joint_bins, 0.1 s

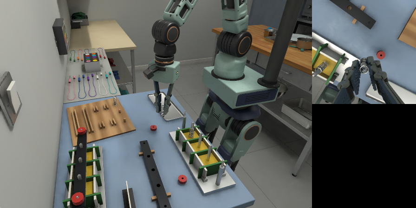R joints -16 15 4 125 -1 39 -28, 391 126 148, 2 1 -100, 74 -67 1, 17. Torso joints 439. Base. Camera 615 760 586, -25 -81 -53, -96 30 1

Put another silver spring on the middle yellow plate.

118 124 131 130 126 130 145 25 128 128 128 128
